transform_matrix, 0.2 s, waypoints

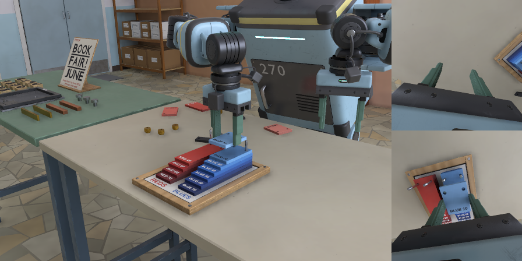R 532 87 108, 0 -1 -100, 7 100 -1, 55. L 378 294 135, 0 -1 -100, 33 -94 1, 66. Base. Camera 1211 630 434, -68 -65 -33, -68 74 -5
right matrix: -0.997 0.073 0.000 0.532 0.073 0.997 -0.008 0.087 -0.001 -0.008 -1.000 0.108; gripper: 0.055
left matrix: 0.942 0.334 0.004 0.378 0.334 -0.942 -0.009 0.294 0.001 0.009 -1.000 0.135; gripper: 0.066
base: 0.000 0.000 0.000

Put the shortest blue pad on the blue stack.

right matrix: -0.997 0.074 0.000 0.523 0.074 0.997 -0.008 0.087 -0.001 -0.008 -1.000 0.108; gripper: 0.040
left matrix: 0.943 0.334 0.004 0.378 0.334 -0.942 -0.009 0.294 0.001 0.009 -1.000 0.136
